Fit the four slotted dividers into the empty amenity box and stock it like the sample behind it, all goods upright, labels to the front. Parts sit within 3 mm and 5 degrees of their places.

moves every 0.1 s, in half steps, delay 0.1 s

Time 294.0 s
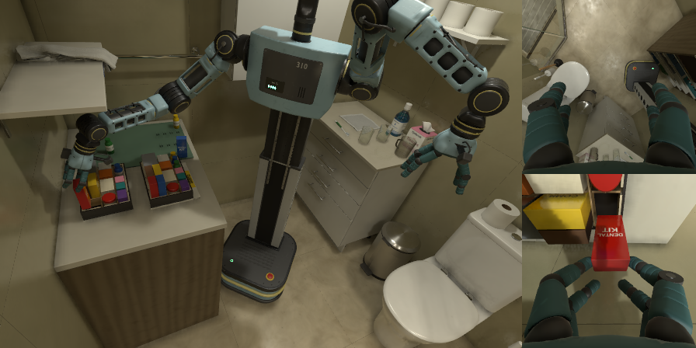C540 R364674423458588479545500411043t518473631i519532631m481522630r481478630e436621494 L626601385500600500406500535111t519566631i519434631m481434631r481566631e572518431

Rt500507499i500488498m500497499r500503499
Rt500510498i500484497m500492498r500508498
Rm500491498r500509498
Ri500485497m500495499r500505499
Rt500507499i500488498m500501500r500499500
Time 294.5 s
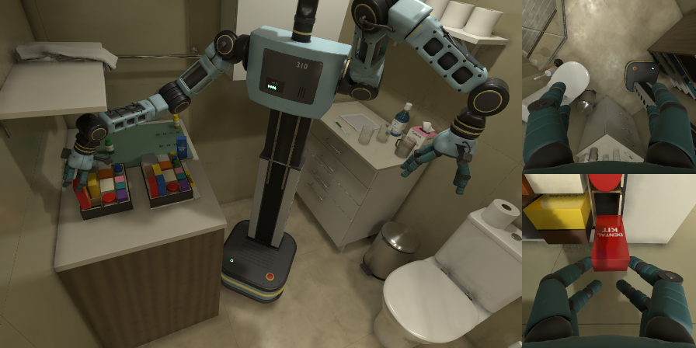C540 R364674423458588479545500411042t518473631i519531631m481517629r481483629e436621494 L626601385500600500406500535111t519566631i519434631m481434631r481566631e572518431

Rt500506499i500490498m500505501r500495501
Rt500504500i500493499m500507502r500493502
R504498507i500494499m500506501r500494501
R505500513t500504499i500495499m500505501r500495501
R504504516498498499500
R503508512i500493499m500501500r500499500
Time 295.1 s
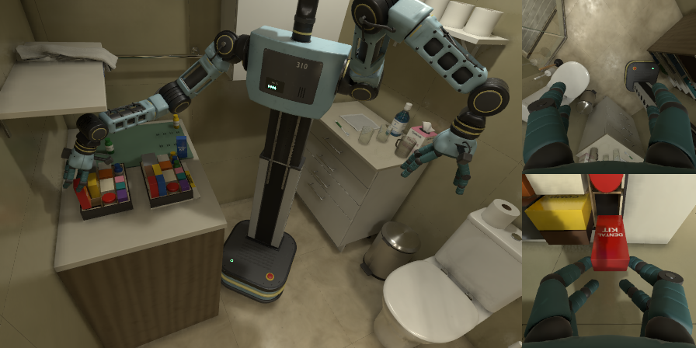C540 R364674424458588479545500411043t518472631i519532631m481524630r481476630e436622495 L626601385500600500406500535111t519566631i519434631m481434631r481566631e572518431

R502512508t500507498i500488498m500496499r500504499
R503516503t500509498i500484497m500491498r500509498
R504520499502500501500t500510498i500483497
R503524497505500503500t500509498i500484497
R503528495507500504500t500507499i500487498m500500501r500500501
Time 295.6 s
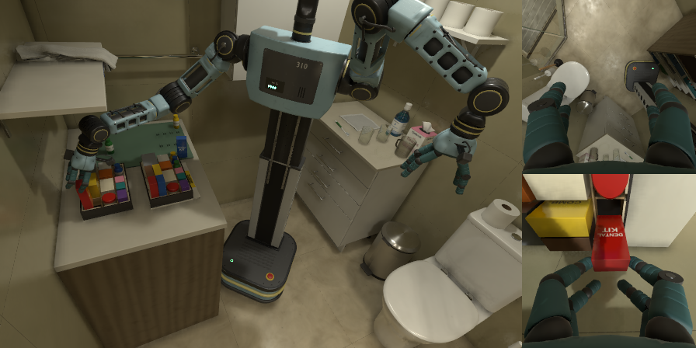C540 R364678425458588478546500411042t518473631i519531631m481517629r481482629e437622495 L626601385500600500406500535111t519566631i519434631m481434631r481566631e572518431

R503532495507500504500t500506499i500490498m500504501r500496501
R503528495t500505500i500492499m500506502r500494502
R505524497505500503500t500504499i500493499m500506501r500494501
Ri500494499m500505501r500495501
R504504499t500503499i500495499m500504500r500496500
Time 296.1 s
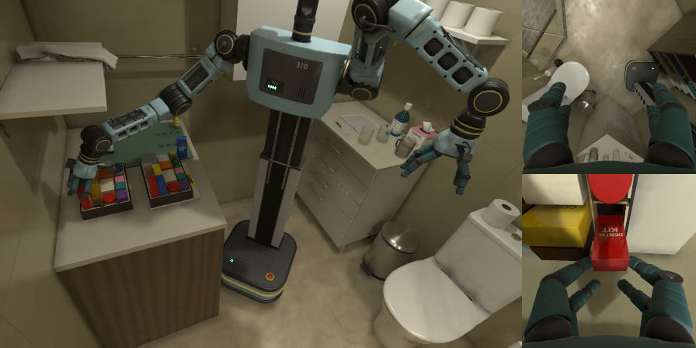C540 R364684424456588482546505411043t518472631i519531631m481522630r481478630e438622491 L626601385500600500406500535111t519566631i519434631m481434631r481566631e572518431

hold
Rt500506499i500489498m500497499r500503499
Rt500510498i500484497m500492498r500508498
R502498501t500499500i500505500m500501500r500499500
Rt500499500
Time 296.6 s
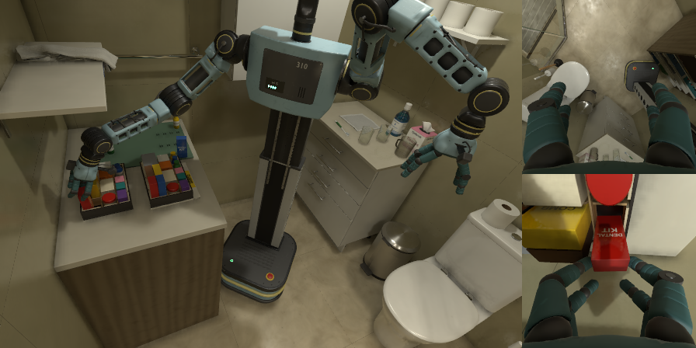C540 R364684424456588483546505411042t518473631i519531631m481521629r481479629e438622490 L626601385500600500406500535111t519566631i519434631m481434631r481566631e572518431

Rm500504501r500496501
Ri500506500
Rt500501500i500503500
hold
hold
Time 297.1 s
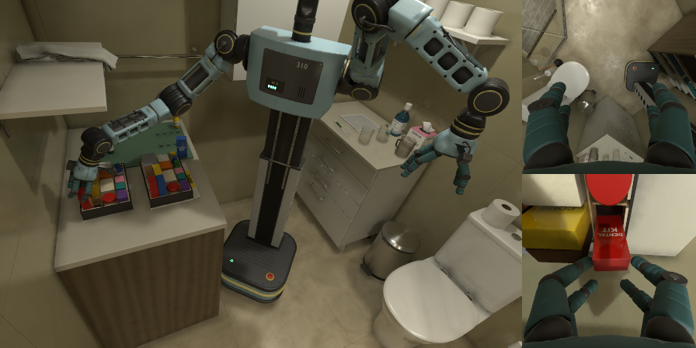C540 R364685424456588483546505411050t518472631i519538631m481524630r481476630e438622490 L626601385500600500406500535111t519566631i519434631m481434631r481566631e572518431

Ri500499500
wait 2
R502490501t500495500i500494500m500508501r500492501
R502480501
R502466501t500496500
R503456505500502500500
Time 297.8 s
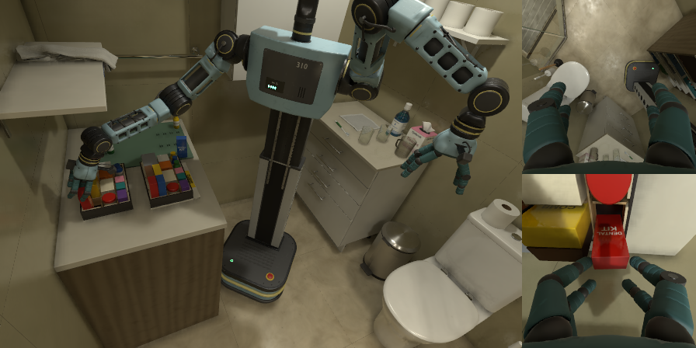C540 R364683423456588483546505411049t518469631i519534631m481529631r481471631e438622491 L626601385500600500406500535111t519566631i519434631m481434631r481566631e572518431

R513450521500510500500
R526452541500520500500
R546466569500534500500
R559480591500544498500e530534573
R567492605498552499500
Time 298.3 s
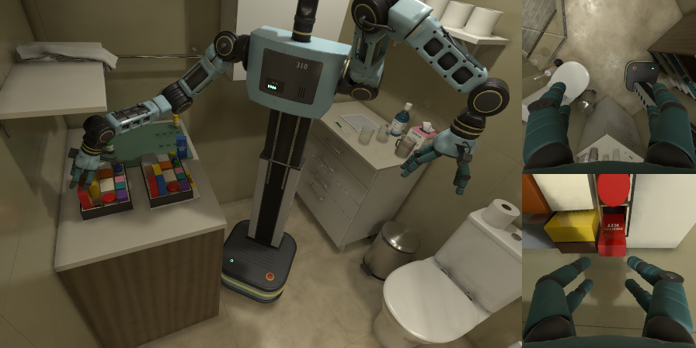C540 R369674431454588488534505406048t518468631i519532631m481532631r481468631e439625503 L626601385500600500406500535111t519566631i519434631m481434631r481566631e572518431

R570496609498554499500
R570498609500556500500
R570500609500554500500
R570500609500556500500
R570500611500556500500
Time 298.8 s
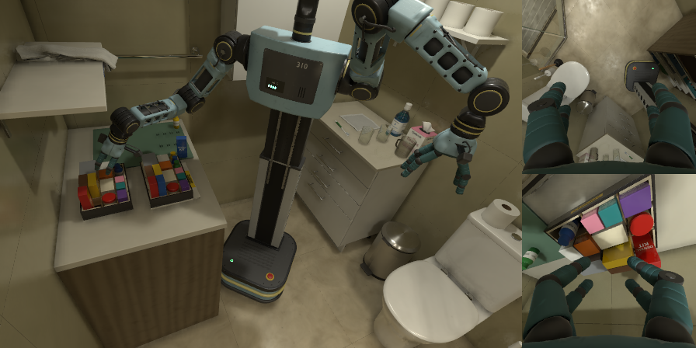C540 R384673454453588505495503400048t518468631i519532631m481532631r481468631e450632519 L626601385500600500406500535111t519566631i519434631m481434631r481566631e572518431

R570500611500556500500
R570500611500556500500
R570500611500556500500
R570500611502556500500
R570500611502556500500
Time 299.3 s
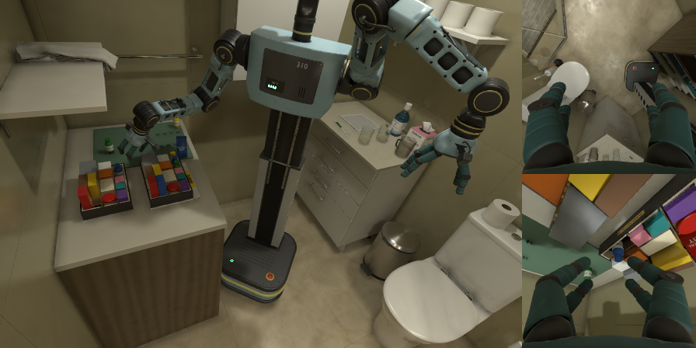C540 R398673478459588522456501410048t518468631i519532631m481532631r481468631e464635531 L626601385500600500406500535111t519566631i519434631m481434631r481566631e572518431

R568500609500556500500
R568500609500554500500
R568500611500554500500
R570500611502556500500
R570500611502556501500
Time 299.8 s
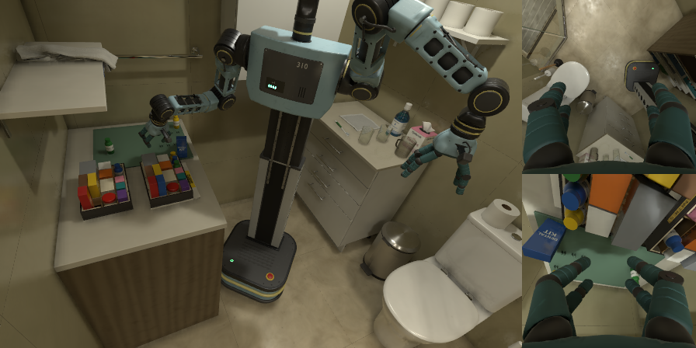C540 R413673501470589535425501434048t518468631i519532631m481532631r481468631e482634539 L626601385500600500406500535111t519566631i519434631m481434631r481566631e572518431

R568500609502556501500
R565500606500552502500
R558504595500546500500
R550508580500540500500
R534514558502528500500
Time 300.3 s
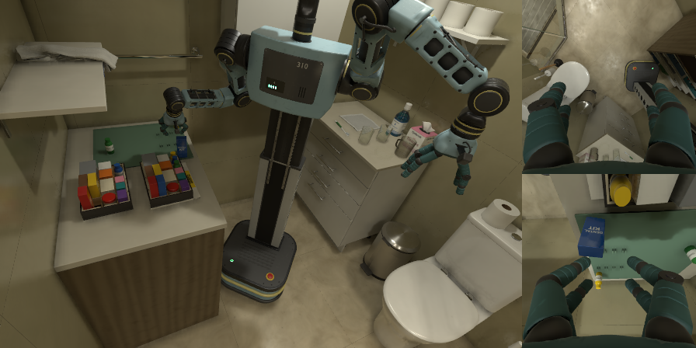C540 R427673524485589544406500467048t518468631i519532631m481532631r481468631e499630543 L626601385500600500406500535111t519566631i519434631m481434631r481566631e572518431

R521516536502518500500
R511514518
hold
hold
hold
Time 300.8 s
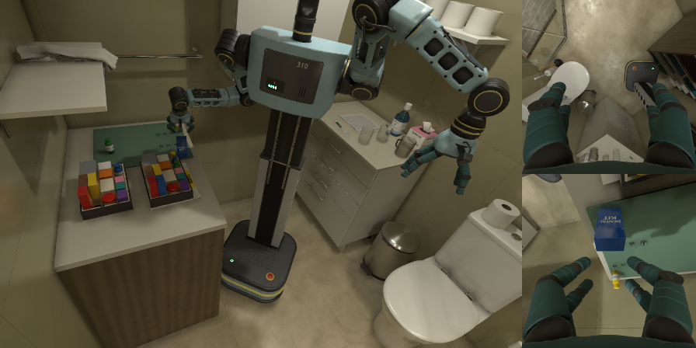C540 R431675530490588546403500477048t518468631i519532631m481532631r481468631e503629543 L626601385500600500406500535111t519566631i519434631m481434631r481566631e572518431

hold
hold
hold
R498502500
R496502501
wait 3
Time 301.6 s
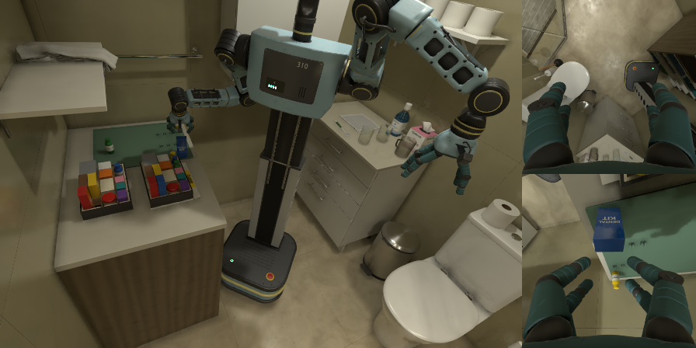C540 R430676530490588546403500477048t518468631i519532631m481532631r481468631e502629542 L626601385500600500406500535111t519566631i519434631m481434631r481566631e572518431

R500510500500498500500t500495500i500505500m500505500r500495500
R500524500
R500536500
R500542502500498500500
R500538502
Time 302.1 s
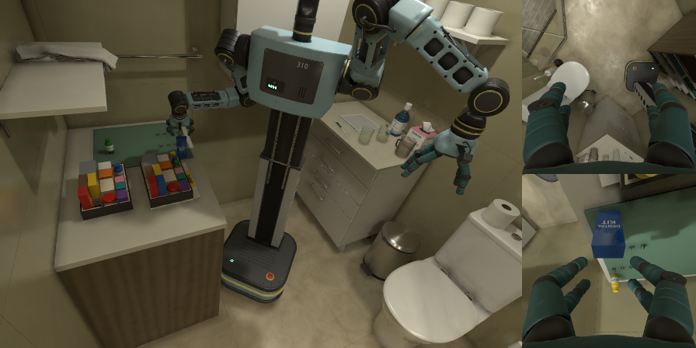C540 R430680529489588546403501476057t518463631i519536631m481536631r481464631e502629542 L626601385500600500406500535111t519566631i519434631m481434631r481566631e572518431

R500530502
hold
hold
R500502502
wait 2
Rt500505500i500494500m500495500r500505500
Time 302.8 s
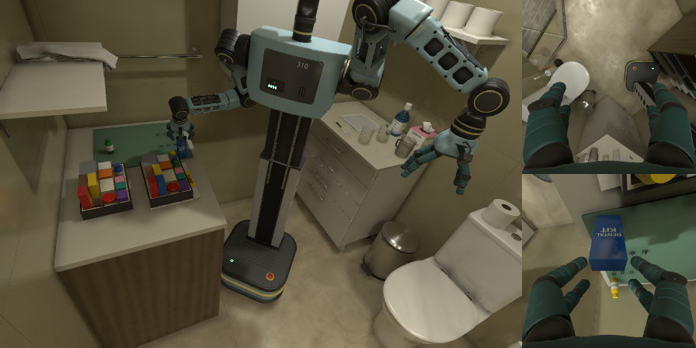C540 R430685529489588546403500476057t518463631i519537631m481537631r481463631e502630541 L626601385500600500406500535111t519566631i519434631m481434631r481566631e572518431

Ri500490500
Rt500505500i500495500m500495500r500505500
Rt500505500i500495500m500495500r500505500
Rt500505500i500496500m500495500r500505500
Rt500501500i500499500m500498500r500502500
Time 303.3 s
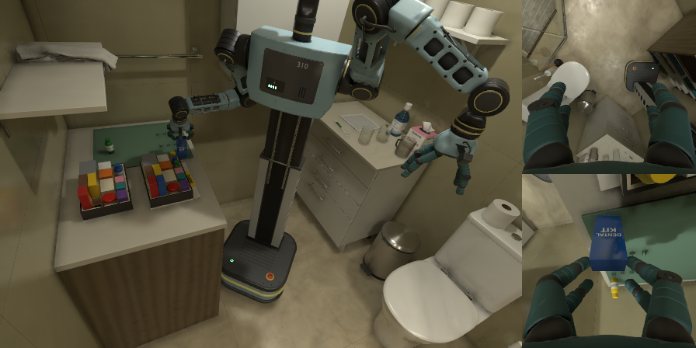C540 R430685529489588546403500476045t518469631i519530631m481531631r481469631e502630541 L626601385500600500406500535111t519566631i519434631m481434631r481566631e572518431

Rt500502499i500493498m500495499r500505499
Rt500506499i500488497m500491498r500509498
Rt500508498i500486496m500489497r500511497
Ri500488497
R500496502t500511498i500486497m500493498r500507498
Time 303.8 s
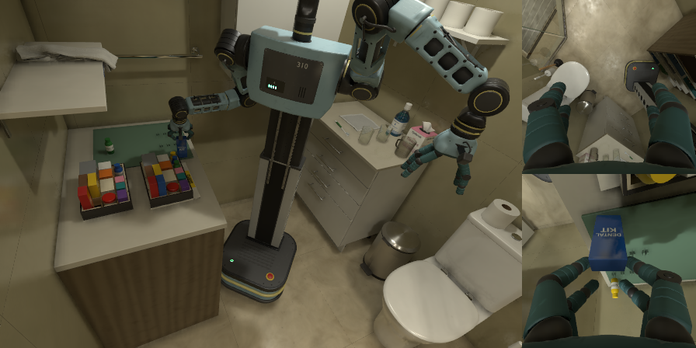C540 R430685529489588546403500476042t518470631i519528631m481520629r481480629e502630541 L626601385500600500406500535111t519566631i519434631m481434631r481566631e572518431

R500480500
R498458499500496500500r500503500
R481434490500482500500
R460416481500464500500
R437412468500442500500t500508499m500501501r500499500
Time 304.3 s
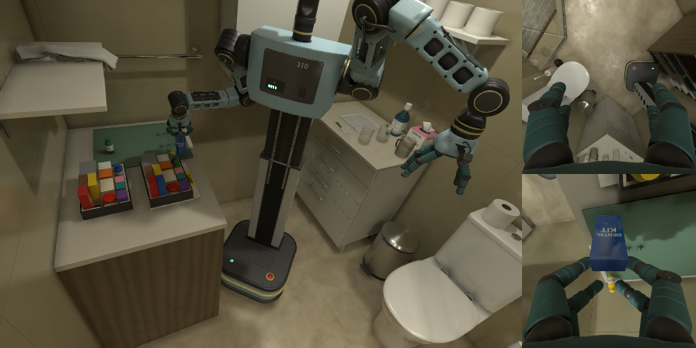C540 R428677528486588545405500470042t518471631i519529631m481516628r481484628e502629543 L626601385500600500406500535111t519566631i519434631m481434631r481566631e572518431

R420416458500428502500i500486497
R414424443500420502500t500507499i500487498m500502501r500498501
R415434428500418500500i500488498m500502501r500497501
R423446412500424500500i500489498m500502501
R432458397500430502500t500506499m500503501r500497501
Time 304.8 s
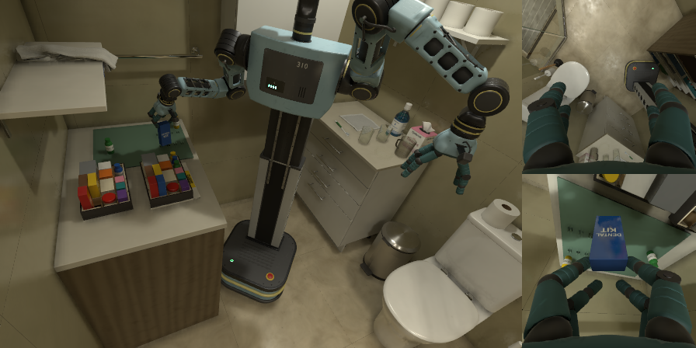C540 R409659514463588530438501421042t518470631i519529631m481518629r481482629e483626550 L626601385500600500406500535111t519566631i519434631m481434631r481566631e572518431

R445470384499438502500i500490498e404498486
R456480377499444502500
R463490373499450502500t500507499i500488498m500500499r500501500
R465498371499452502500t500508499i500487497m500498499r500502499
R467504370499454504500i500486497m500497499r500503499
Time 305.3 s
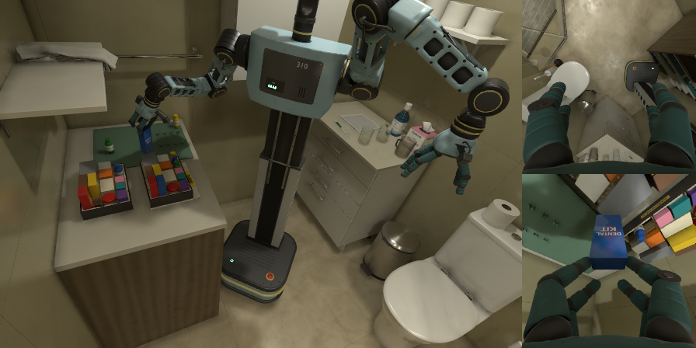C540 R399655490454588514472501404042t518470631i519529631m481520629r481480630e466626546 L626601385500600500406500535111t519566631i519434631m481434631r481566631e572518431

R467510372498454507500
R469518372496456507500m500499500r500501500
R471524373496456507500i500488497m500501500r500499500
R471526373494456510500t500506499i500490498m500503501r500497501
R471528373494456510500t500505499i500491498m500504501r500496501
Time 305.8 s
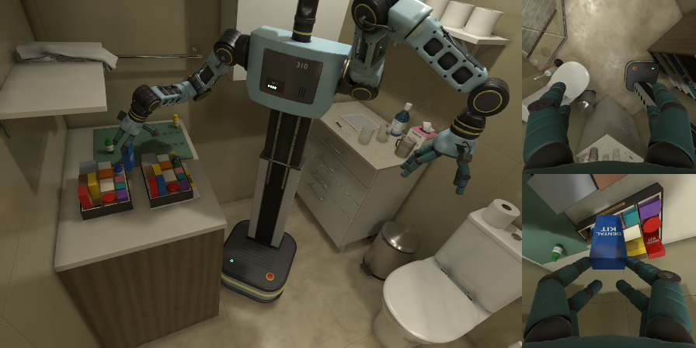C540 R391659459447585495509500400042t518470631i519529631m481519629r481482629e448626531 L626601385500600500406500535111t519566631i519434631m481434631r481566631e572518431

R469528374494456510500m500504501r500496501
R468528376494458508500t500506499i500490498m500501500r500499500
R460530386497460503500t500509498i500486497m500497499r500503499
R451530401499466496500i500485497m500495499r500505499
R442526430504474491500t500510498m500495499r500505499
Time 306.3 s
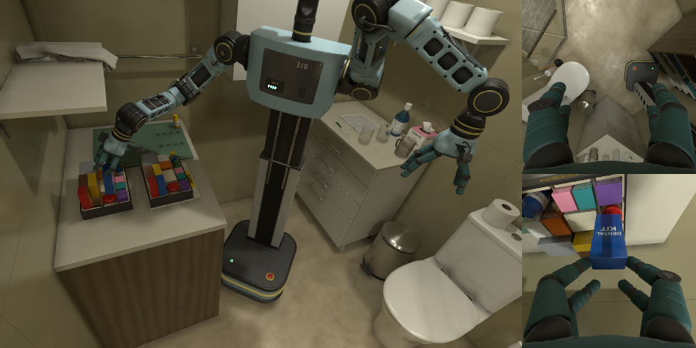C540 R382666433448583478538499408042t518471631i519529631m481519629r481481629e439625516 L626601385500600500406500535111t519566631i519434631m481434631r481566631e572518431

R443522458507484486500t500509498
R453516483507492486500t500508499i500486497m500499500r500500499
R468508495505496488500t500506499i500489498m500503501r500497501
R484504502t500505499i500491498m500505501r500495501
Rt500504499i500492498m500506501r500494501
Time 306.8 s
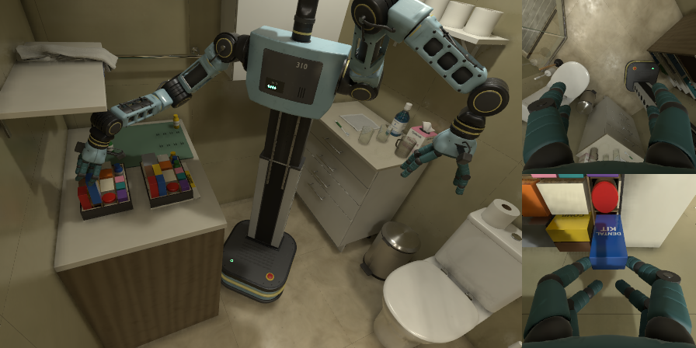C540 R373669427457588479545500411042t518470631i519529631m481518629r481482629e435621506 L626601385500600500406500535111t519566631i519434631m481434631r481566631e572518431

Rr500495501
Rt500507499i500488498m500499500r500501500
R502498501t500510499i500486497m500495499r500505499
Rt500510498i500485496r500506498
hold
Ri500486497r500501500
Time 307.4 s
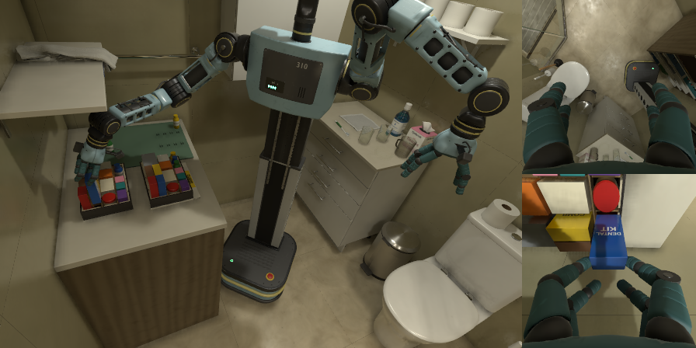C540 R372669427458588479545500411042t518471631i519529631m481518629r481482629e435621505 L626601385500600500406500535111t519566631i519434631m481434631r481566631e572518431

Rt500507499i500488498m500502501r500498501
Rt500506499i500489498m500503501r500497501
Rt500505499i500490498m500504501r500496501
Ri500491498m500504500r500496501
hold
Rt500508499i500487497m500498499r500502499
Rt500509498i500484496m500495498r500505498
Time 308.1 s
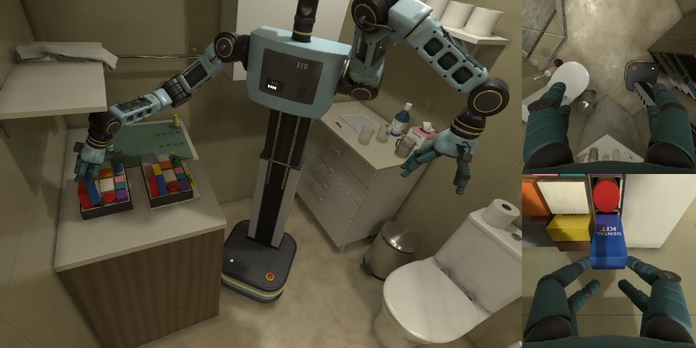C540 R372669427458588479545500411042t518470631i519529631m481521629r481479630e435621505 L626601385500600500406500535111t519566631i519434631m481434631r481566631e572518431

hold
Rt500509498m500496499r500504499
Rm500498500
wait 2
R497498503t500507499i500487497m500502501r500497501
R491500504500500498500t500506499i500489497m500504501r500496501
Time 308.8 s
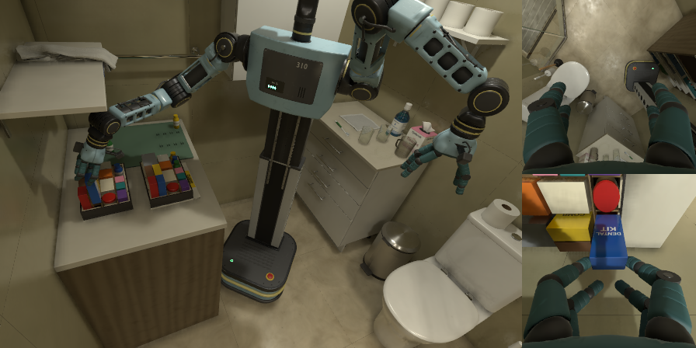C540 R372669427458588479545500411042t518471631i519529631m481516628r481484628e435621505 L626601385500600500406500535111t519566631i519434631m481434631r481566631e572518431

R489510505i500490498m500505501r500495501
R493520504t500506499m500504501r500496501
R499524502t500508499i500487497m500499500r500501500
R500522502t500509498i500485496m500496499r500504499
R502518501
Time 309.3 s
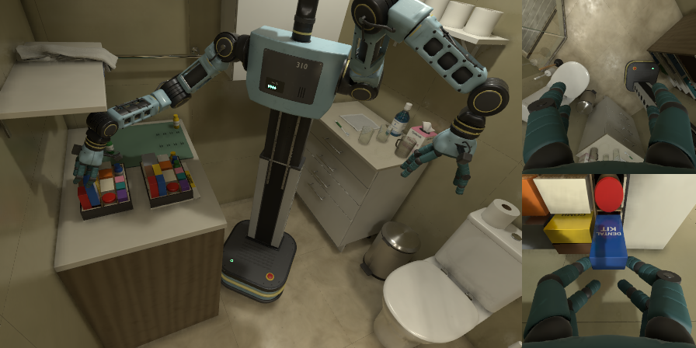C540 R370674428459588479545500411042t518471631i519529631m481519629r481481629e435621504 L626601385500600500406500535111t519566631i519434631m481434631r481566631e572518431

R502518501
R504522501502500501500m500499500r500501500
R506526499i500486497m500501500r500499500
R508530498505500503500t500507499i500487498m500502501r500498501
R508530498505500503500i500488498m500503501r500497501
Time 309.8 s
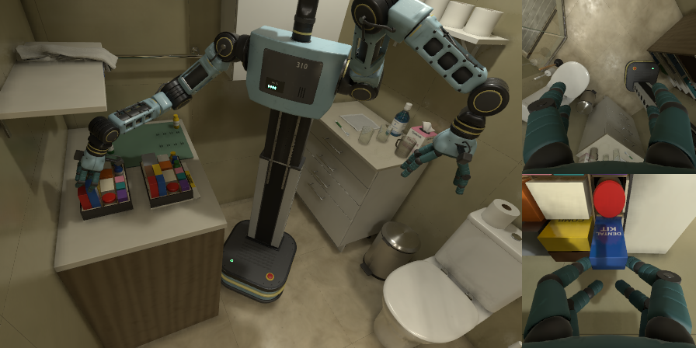C540 R371679427458588480545501411042t518471631i519529631m481517628r481483628e436622502 L626601385500600500406500535111t519566631i519434631m481434631r481566631e572518431

R508530498507500502500
R506524499505500503500i500489498
R506514499
R504506501i500487497m500499500r500501500
Rt500508499i500486497
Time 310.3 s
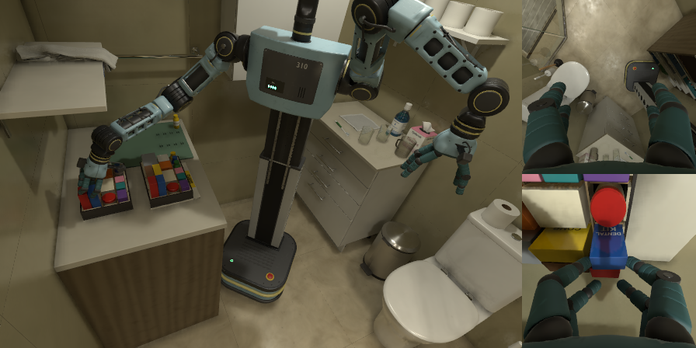C540 R371684427456588483545505411042t518471631i519529631m481519629r481481629e437623500 L626601385500600500406500535111t519566631i519434631m481434631r481566631e572518431

hold
Ri500487497
Rt500500499i500505500
Rt500500499
Rt500501500i500506500
Rt500500501i500506500
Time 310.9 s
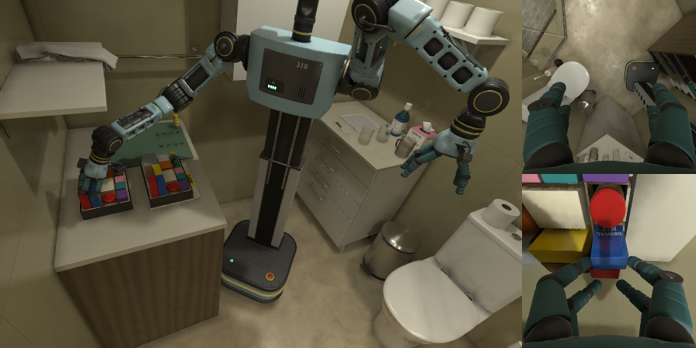C540 R371684427456588483545505411047t518470630i519533631m481518629r481482629e437623500 L626601385500600500406500535111t519566631i519434631m481434631r481566631e572518431

Ri500503500
Ri500501500
Ri500499500
hold
hold
Ri500499500
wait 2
R500490502t500499500i500496500m500513502r500487502
R500480502t500498500
R500464502
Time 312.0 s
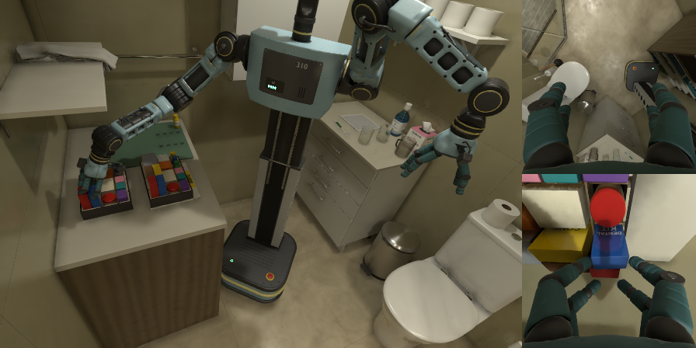C540 R371683427456588483545505411048t518470631i519534632m481523630r481477630e437623500 L626601385500600500406500535111t519566631i519434631m481434631r481566631e572518431

R501456506t500499500
R495452524500502500500
R489458550500504500500
R479472583500510500500
R473490607498512499500e498494577
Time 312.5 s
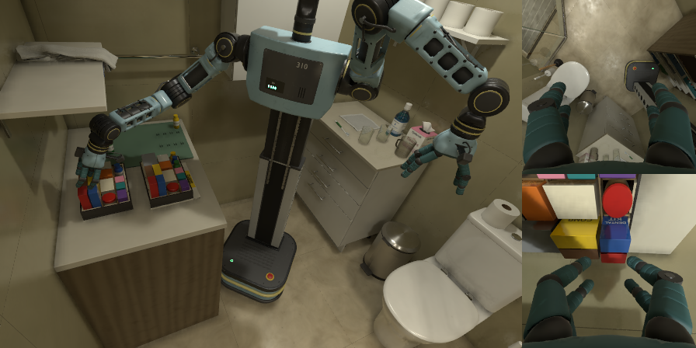C540 R369674434456588484543505410047t518469631i519532632m481531631r481469631e435621508 L626601385500600500406500535111t519566631i519434631m481434631r481566631e572518431

R466502623498514499500
R465508626498514499500
R465508626500514500500
R467508625500514500500
R467508625500514500500
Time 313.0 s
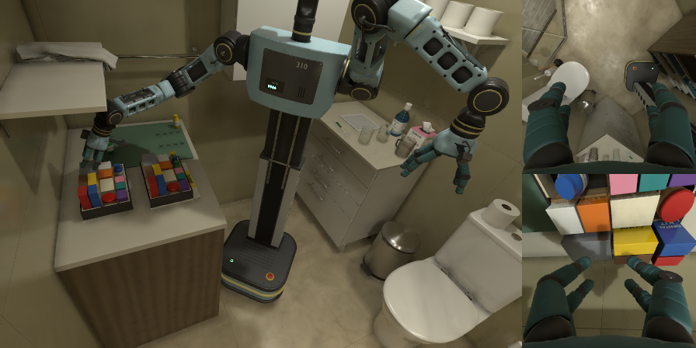C540 R362676458456588486535503406047t518469631i519532632m481531631r481469631e435619522 L626600385500600500406500535111t519566631i519434631m481434631r481566631e572518431

R467508625500514500500
R467508627500516500500
R465508628498516500500
R465508628498516500500
R467508625500514500500
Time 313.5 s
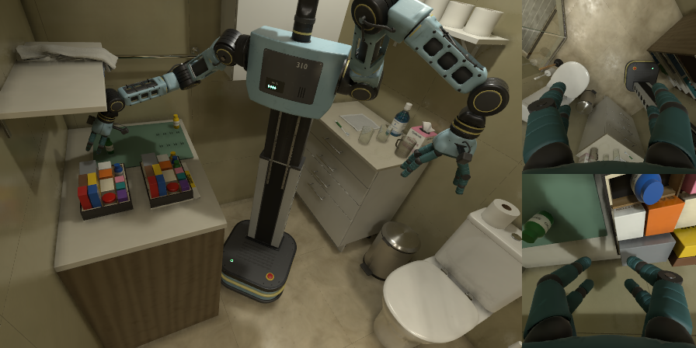C540 R353678488455589490523501403047t518469631i519532632m481531631r481469631e440616537 L626600385500600500406500535111t519566631i519434631m481434631r481566631e572518431

R468510625500514502500
R468510621500514502500
R473512609500512502500
R477514592500510500500
R484516563500508500500
